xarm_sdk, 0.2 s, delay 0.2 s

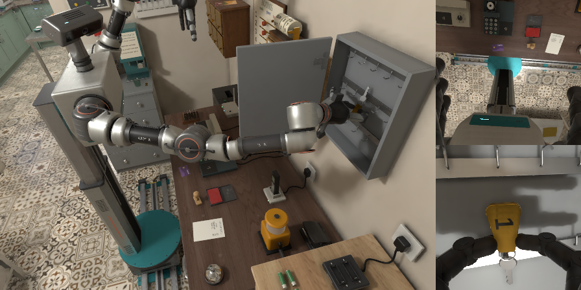R 921 -488 1372, 95 21 -24, -22 98 -1, 17, tips 0 -20 129, 23 103 129, 0 14 131, -23 103 128. L 484 -9 1542, 0 0 -100, 0 -100 0, 126, tips 0 76 145, 23 -74 147, 0 -74 147, -23 -74 147. Base. Camera 366 -1087 1861, 12 75 -65, 97 -23 -8
right.set_servo_cartesian([920.8, -488.4, 1372.0, -176.9, 76.0, -164.4])
right.set_gripper_position(114)
right.move_thumb(0.0, -20.2, 129.0)
right.move_index(23.0, 102.7, 129.1)
right.move_middle(0.0, 14.4, 131.3)
right.move_ring(-23.0, 103.3, 128.3)
left.set_servo_cartesian([484.2, -8.5, 1542.0, 180.0, 0.0, 0.0])
left.set_gripper_position(850)
left.move_thumb(0.0, 75.7, 144.9)
left.move_index(23.0, -74.0, 146.6)
left.move_middle(0.0, -74.0, 146.6)
left.move_ring(-23.0, -74.0, 146.6)
base.move(0.0, 0.0, 0.0)

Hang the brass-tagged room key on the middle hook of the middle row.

right.set_servo_cartesian([929.4, -487.9, 1368.5, -174.5, 81.4, -162.0])
right.set_gripper_position(14)
right.move_thumb(0.0, -0.8, 116.4)
right.move_index(23.0, 102.9, 129.0)
right.move_middle(0.0, -15.5, 108.4)
left.set_servo_cartesian([484.1, -8.5, 1542.0, 179.9, 0.0, 0.0])
